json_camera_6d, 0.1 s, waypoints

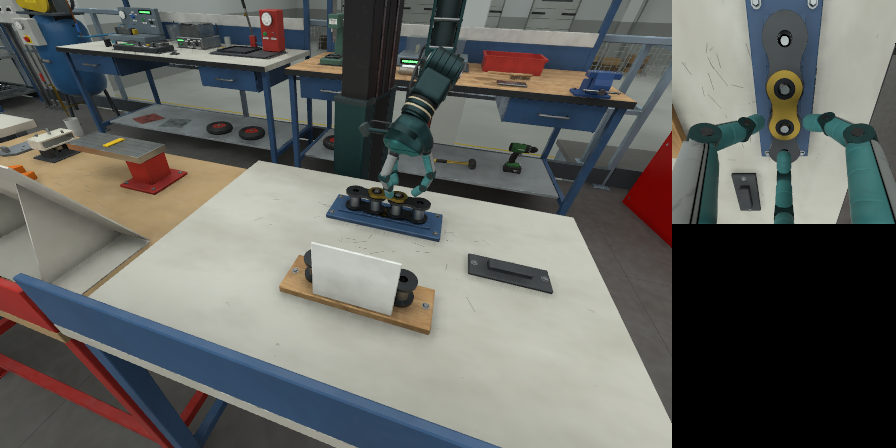R 144 -83 685, -2 79 61, 76 -39 53, 51, tips 0 -34 152, 29 17 152, -29 17 153. Base. Camera 441, 2 -79 -61
{"arm": {"position": [0.144, -0.083, 0.685], "rotation": [-0.654, -0.473, 0.590, 0.756, -0.387, 0.528], "gripper": 0.051, "thumb": [0.000, -0.034, 0.152], "index": [0.029, 0.017, 0.152], "middle": [-0.029, 0.017, 0.153]}, "base": [0.000, 0.000, 0.000]}

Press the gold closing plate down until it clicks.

{"arm": {"position": [0.144, -0.082, 0.686], "rotation": [-0.653, -0.473, 0.591, 0.757, -0.389, 0.525], "gripper": 0.044, "thumb": [0.000, -0.030, 0.153], "index": [0.026, 0.015, 0.153], "middle": [-0.025, 0.014, 0.152]}, "base": [0.000, 0.000, 0.000]}
